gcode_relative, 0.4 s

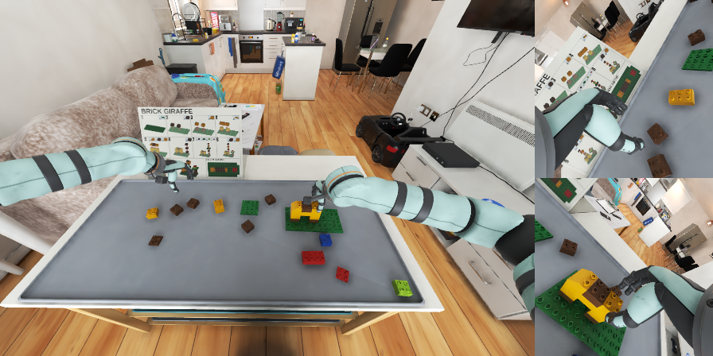R 557 -161 104, 2 1 -100, 100 -6 2, 45, tips 13 11 104, 21 68 105, 3 68 105. L 623 282 124, 0 0 -100, -93 37 0, 55, tips 12 -5 104, 18 -73 106, 3 -74 105. Base. Head 0 31. Camera 189 0 553, 73 0 -68, 0 -100 0

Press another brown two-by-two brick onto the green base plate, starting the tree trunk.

T1 G91 G1 X62.1 Y-35.8 Z16.2 A0.0 B0.5 C-4.2 S56.0
T1 M100 (index) -0.9 -1.2 0.3
T1 M100 (middle) 0.0 -0.9 0.2
